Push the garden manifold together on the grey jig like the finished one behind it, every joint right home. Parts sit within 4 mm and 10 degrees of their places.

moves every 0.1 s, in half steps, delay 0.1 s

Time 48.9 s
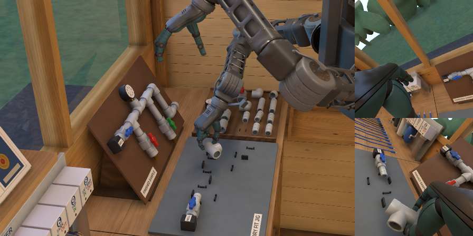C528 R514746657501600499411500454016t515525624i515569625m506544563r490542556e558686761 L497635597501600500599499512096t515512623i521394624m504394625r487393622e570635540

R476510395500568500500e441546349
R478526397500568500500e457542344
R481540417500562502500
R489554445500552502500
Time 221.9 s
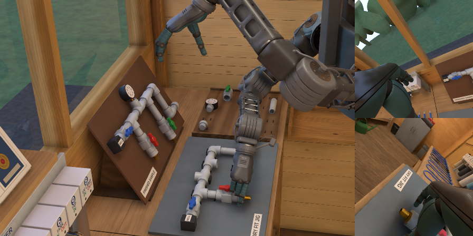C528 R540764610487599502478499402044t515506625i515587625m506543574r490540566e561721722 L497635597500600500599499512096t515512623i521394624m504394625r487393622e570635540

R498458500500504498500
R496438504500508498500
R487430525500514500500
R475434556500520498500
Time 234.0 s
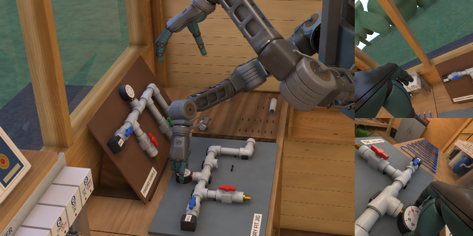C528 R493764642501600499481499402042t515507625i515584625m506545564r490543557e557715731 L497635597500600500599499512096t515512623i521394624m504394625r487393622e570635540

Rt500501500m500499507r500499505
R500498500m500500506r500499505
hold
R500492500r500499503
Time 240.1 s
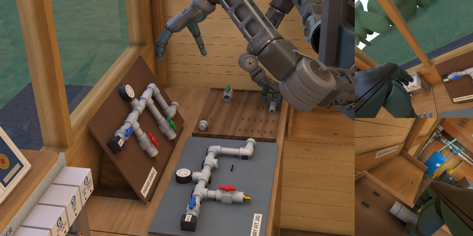C528 R586765769500600499598499479012t515528624i516566625m506543575r490540565e608645789 L497635597500600501599499512096t515512623i521394624m504394625r487393622e570635540

Rt501509497i501491497m500500497r500500498
R500498500t501514495i502486495m500500497r500500497
R500484500t501513496i502487496m500500497r500500497
R500468500t501514496i502487496m500500497r500500497
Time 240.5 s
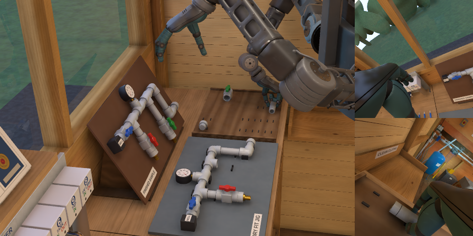C528 R586765769500600499598499479009t516530623i516564625m506543572r490540564e608644788 L497635597500600500599499512096t515512623i521394624m504394625r487393622e570635540

R498448498500506500500m500500497r500500497
R495432488500514500500m500500497r500500497
R484428465500524500500m500500497r500500497
R472436438500530500500
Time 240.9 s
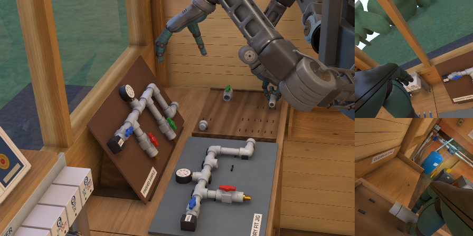C528 R586756768500600499597499474009t515530624i516564625m506543568r490540560e610636786 L497635597500600501599499512096t515512623i521394624m504394625r487393622e570635540

R465458416500534500500m500500497r500501498
R460478406500536500500
R458494398498536500500
R456500398498536500500m500501498r500501499
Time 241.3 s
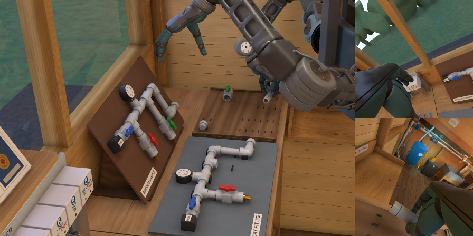C528 R578746750500600500587500450009t515530624i516564625m506544565r490541558e611637787 L497635597500600500599499512096t515512623i521394624m504394625r487393622e570635540

R456500398498536500500
R456500400500536500500
R458500398500536500500m500501499r500501499
R458502398498538500500
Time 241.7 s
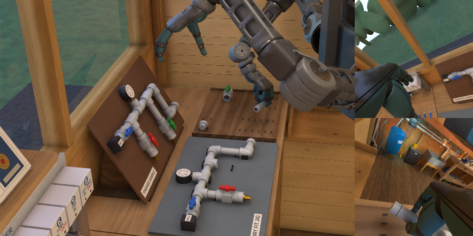C528 R569745729501600500571499430010t515530624i516564625m506545563r490542557e606651790 L497635597500600500599499512096t515512623i521394624m504394625r487393622e570635540

R456500400498538502500
R456500400500536502500
R458500398500536500500
R458500398500536500500
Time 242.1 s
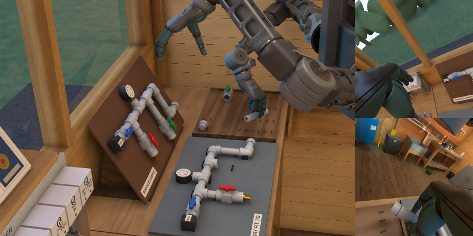C528 R561745711500600500553500416010t515530624i516564625m506545562r490543556e602664790 L497635597500600500599499512096t515512623i521394624m504394625r487393622e570635540

R456498398500536500500
R456500398500536500500
R456500398498536500500
R458500400498536502500
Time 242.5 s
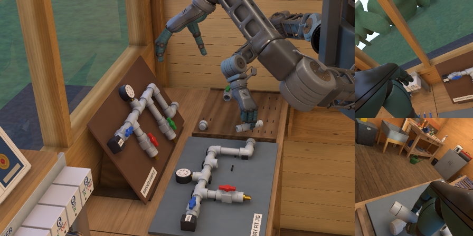C528 R552745687501600500527499404010t515530624i516564625m506545562r490543556e591692781 L497635597500600500599499512096t515512623i521394624m504394625r487393622e570635540

R458500400500538502500
R458500400500538500500
R458506400500536500500
R458514404500536500500
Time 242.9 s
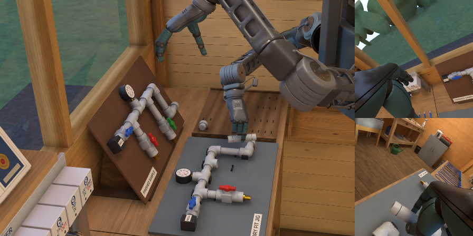C528 R543745667501600499502499400010t515530624i516564625m506545562r490543556e580707767 L497635597500600500599499512096t515512623i521394624m504394625r487393622e570635540

R467530420500532502500
R476542441500526502500
R486546469500516500500
R493540486498508500500
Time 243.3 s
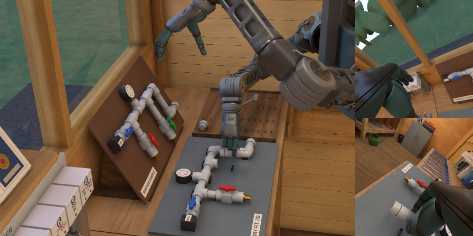C528 R536752651501600500481500402010t515530624i516564625m506545562r490543556e576716756 L497635597501600500599499512096t515512623i521394624m504394625r487393622e570635540

R498524498
hold
hold
hold
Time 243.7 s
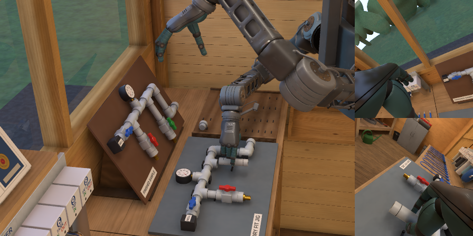C528 R536756650501600499479499402010t515530624i516564625m506545562r490543556e577717756 L497635597500600500599499512096t515512623i521394624m504394625r487393622e570635540

R500504508
R499510514
R499514520
R499516520
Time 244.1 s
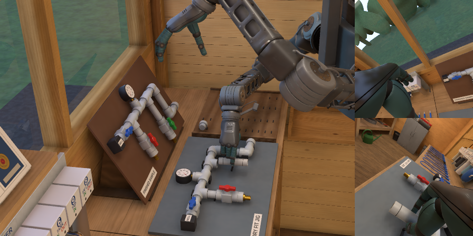C528 R536757652500600499479499402010t515530624i516564625m506545562r490543556e578717758 L497635597500600501599499512096t515512623i521394624m504394625r487393622e570635540

R499518520
R497518520
R499518514
R498518508
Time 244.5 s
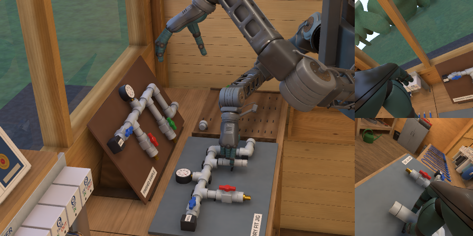C528 R535761656501600499479499402010t515530624i516564625m506545562r490543556e581716760 L497635597500600501599499512096t515512623i521394624m504394625r487393622e570635540

R500516502
R500510500
hold
R500502500
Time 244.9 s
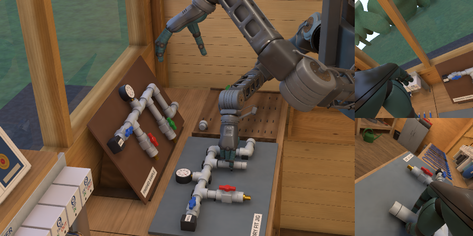C528 R535764657501600499479499402010t515530624i516564625m506545562r490543556e581716760 L497635597500600501599499512096t515512623i521394624m504394625r487393622e570635540

hold
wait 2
R496498500500502500500
R492498500
R490498503
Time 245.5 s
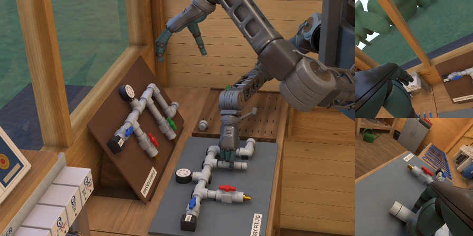C528 R535764657501600499478499402010t515530624i516564625m506545562r490543556e581716760 L497635597500600500599499512096t515512623i521394624m504394625r487393622e570635540

R488500503
R488500503
R488500503
R490500503
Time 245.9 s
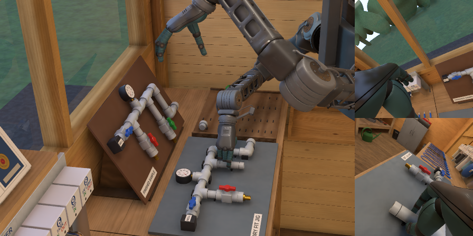C528 R533764657501600499478499402010t515530624i516564625m506545562r490543556e580716760 L497635597500600500599499512096t515512623i521394624m504394625r487393622e570635540

R490500503
R492500500t502513496
R494500500
R496500500
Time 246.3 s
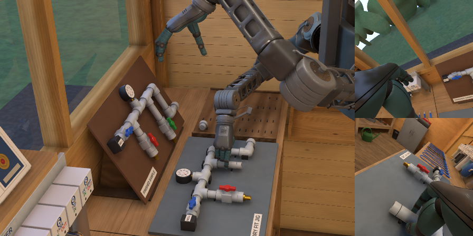C528 R531764658501600499478499402010t516530624i516564625m506545562r490543556e580716759 L497635597500600500599499512096t515512623i521394624m504394625r487393622e570635540

hold
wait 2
Rt501507498i501492498
Rt500501500i500499500
Rt500498500i500502500
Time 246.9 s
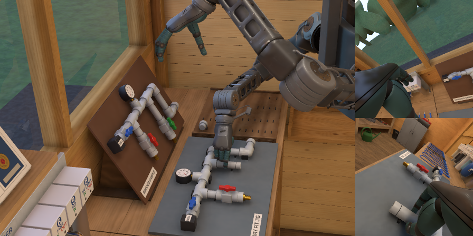C528 R530764658501600499478499402011t516529624i516565625m506545562r490543556e580716759 L497635597500600500599499512096t515512623i521394624m504394625r487393622e570635540

Rt500496500i500504500
hold
Rt500497500m500500501r500500501
Rt500497500i500502500m500499505r500498505
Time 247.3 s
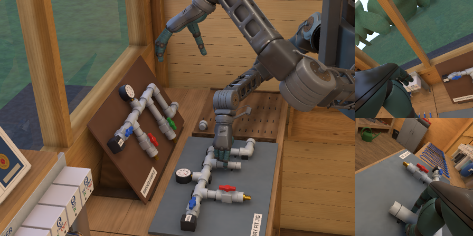C528 R530764658501600499478499402016t516526624i516568625m506545562r490543556e580716759 L497635597500600501599499512096t515512623i521394624m504394625r487393622e570635540

Ri499502500m500498507r500497506
Rm500498508r500498506
R500498500t499499501m500500506r500500505
R500492500m500500504
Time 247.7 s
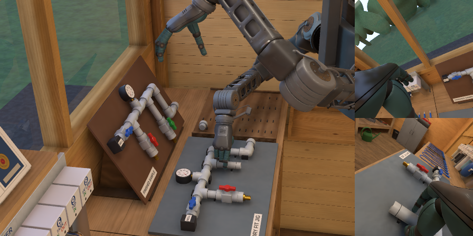C528 R530764658501600499478499402018t516523624i515570625m506543570r490540562e580716759 L497635597500600500599499512096t515512623i521394624m504394625r487393622e570635540

R500478500i500501500r500500502
R500458500502504500500
R500438502502508500500m500500501r500500501
R497422514500516500500
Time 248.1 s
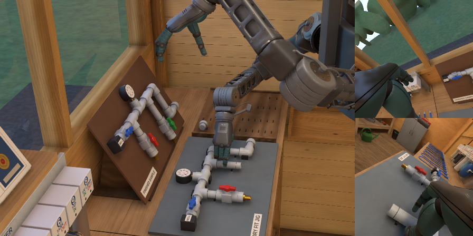C528 R530759658501600499477499403020t515523625i515572625m506543573r490540565e579715760 L497635597500600501599499512096t515512623i521394624m504394625r487393622e570635540

R490412537500524500500
R482420561500530500500
R475444586500532500500
R472472602500534500500
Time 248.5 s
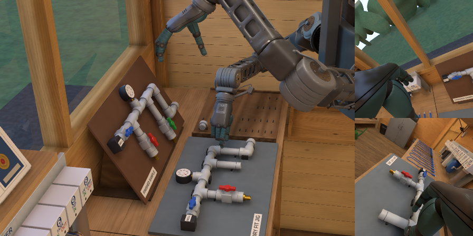C528 R528741667500600499460499408020t515523625i515572625m507543574r490540566e581706769 L497635597500600501599500512096t515512623i521394624m504394625r487393622e570635540

R471490610500534500500
R473498612500532500500
R475500614500532500500
R477500616500534500500
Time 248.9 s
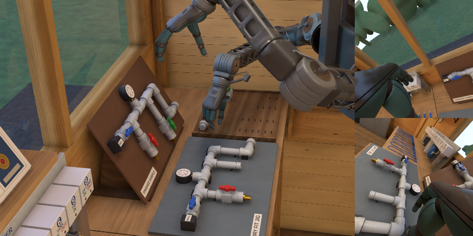C528 R523739687500600499442499419020t515523625i515572625m507543574r490540566e589695780 L497635597500600501599499512096t515512623i521394624m504394625r487393622e570635540

R481502615500534500500
R485502615500532500500
R489500615500532500500
R493498615500534500500
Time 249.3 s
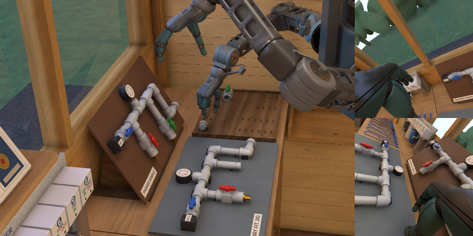C528 R518739713500600499422499437020t515523625i515572625m507543574r490540566e601665790 L497635597500600501599499512096t515512623i521394624m504394625r487393622e570635540

R499500616500534500500
R507502616502532500500
R513500615502532500500
R517500613500534500500
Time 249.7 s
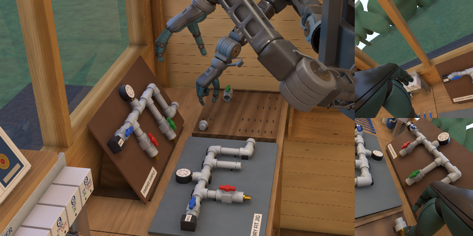C528 R518739737500600499410500457020t515523625i515572625m507543574r490540566e606641788 L497635597500600501599499512096t515512623i521394624m504394625r487393622e570635540

R525500613500534500500
R533500610500532500500
R539500610500532500500
R545500608500534498500
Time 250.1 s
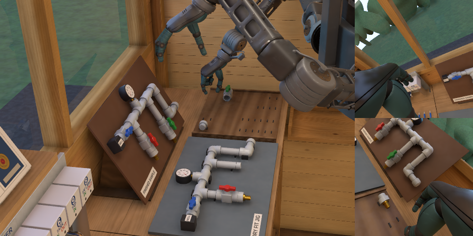C528 R522739757500600499403500477020t515523625i515572625m507543574r490540566e611632785 L497635597500600501599499512096t515512623i521394624m504394625r487393622e570635540

R548500605502534498500
R548502605502532500500
R548506603500532500500
R544512598500532500500
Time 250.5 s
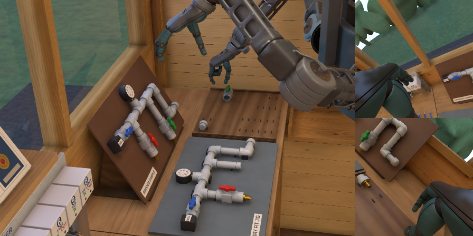C528 R533740782500600499400500504020t515523625i515572625m507543574r490540566e621627783 L497635597500600501599499512096t515512623i521394624m504394625r487393622e570635540

R537526582500528500500
R527536556502520500500
R514540531502512498500
R505532514
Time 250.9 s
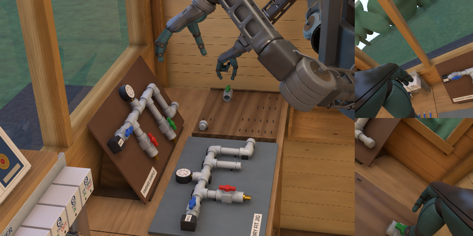C528 R539744796500600499402500520020t515523625i515572625m507543574r490540566e626632785 L497635597500600501599499512096t515512623i521394624m504394625r487393622e570635540

hold
hold
hold
R500512500i500498501
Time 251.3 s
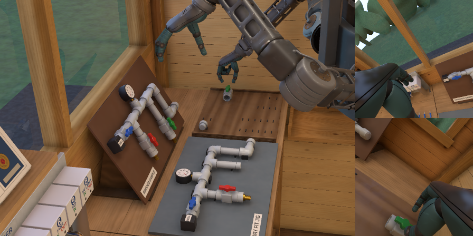C528 R540748798501600499403501522020t515523625i515572625m507543574r490540566e627636786 L497635597500600501599499512096t515512623i521394624m504394625r487393622e570635540

R500524502500500502500t500505499i500497500r500500499
R500534500t500501500i500499500r500499500
R500532500
R500526500t500498500
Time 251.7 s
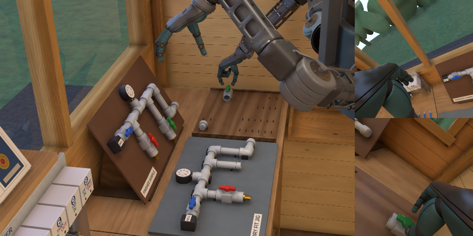C528 R540753798500600499403500522017t515525624i515570625m507543574r490540566e628643788 L497635597500600501599499512096t515512623i521394624m504394625r487393622e570635540

R500518500
R500510500r500501500
hold
hold
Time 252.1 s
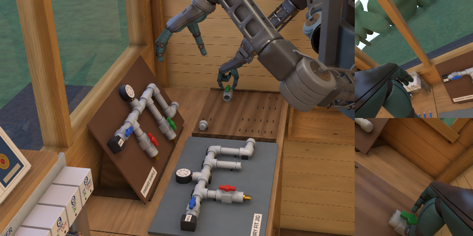C528 R540757798500600499403500522019t515523624i515571625m507543574r490540566e628645788 L497635597500600501599499512096t515512623i521394624m504394625r487393622e570635540

hold
Rt500510500i500489500
Rt500504499i500496499
Rt500503500i500496500
Ri500498500
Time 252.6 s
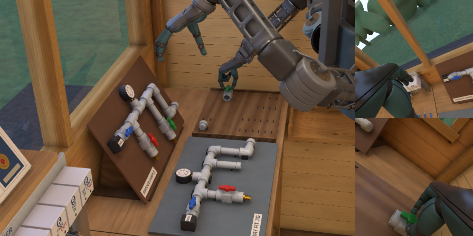C528 R540757798500600499403500522010t515529624i515564625m507543574r490541566e628645788 L497635597500600500599499512096t515512623i521394624m504394625r487393622e570635540

Rt501506499i501492499m500500499r500500499
Rt501512497i502487496m500500497r500500497
Rt501515496i502485495
Rm500500497r500500497
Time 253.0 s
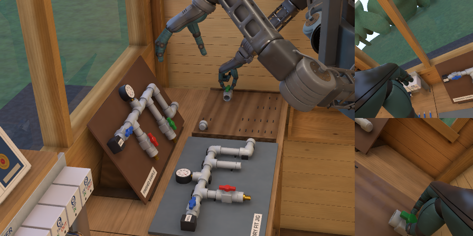C528 R540757798500600499403500522008t515529624i516562625m507543572r490541564e628645788 L497635597500600500599499512096t515512623i521394624m504394625r487393622e570635540

R500492500t501515496m500500497r500500497
R500476500t502515496m500500497
R500454498m500500497r500500497
R496434492500498500500m500500497
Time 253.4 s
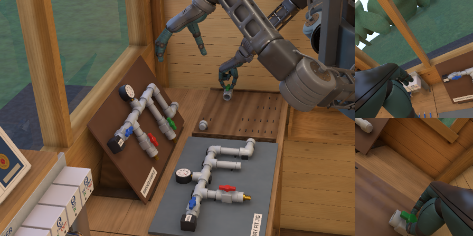C528 R540754798500600499403500522008t515530624i515562625m507543569r490541561e628641787 L497635597500600500599499512096t515512623i521394624m504394625r487393622e570635540

R480430471500496500500m500500497r500501497
R460442438500494500500
R447462411498492500500m500500497r500501498
R440482401500490500500
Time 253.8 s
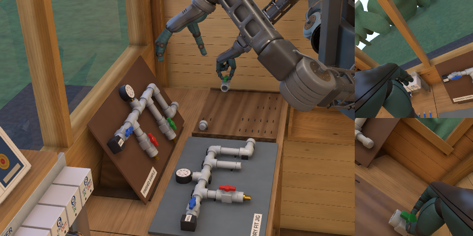C528 R535741790500600499402500519008t515530624i515562625m507543565r490542557e627634785 L497635597500600500599499512096t515512623i521394624m504394625r487393622e570635540

R440494399500488500500
R440498397500486500500m500501499r500501499
R444498395500482500500
R446500395500480500500
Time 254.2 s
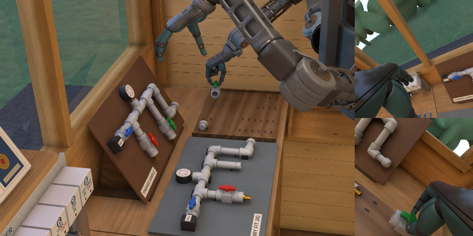C528 R524740771500600499401500512008t515530624i515562625m507544563r490542556e622641788 L497635597501600500599499512096t515512623i521394624m504394625r487393622e570635540

R451500393498480500500
R455500390498478500500
R461498388500476502500
R467500386500474502500
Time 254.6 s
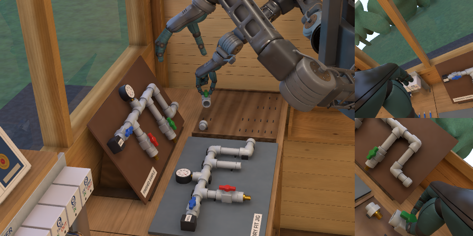C528 R514739749501600499400501497008t515530624i515562625m507544563r490543556e611653790 L497635597500600500599499512096t515512623i521394624m504394625r487393622e570635540

R473500385500474500500
R481500385500472500500
R491498384500470500500
R503500384500468500500
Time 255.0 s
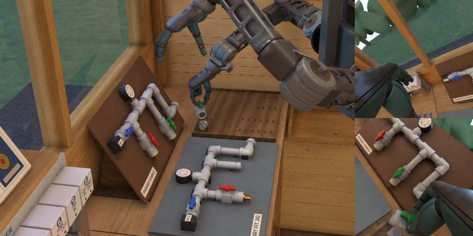C528 R509739722500600499403500476008t515530624i515562625m507544563r490543556e596670788 L497635597500600500599499512096t515512623i521394624m504394625r487393622e570635540

R513500383500468500500e447550477
R525500384500466500500
R537498390498464500500
R550500395498462500500
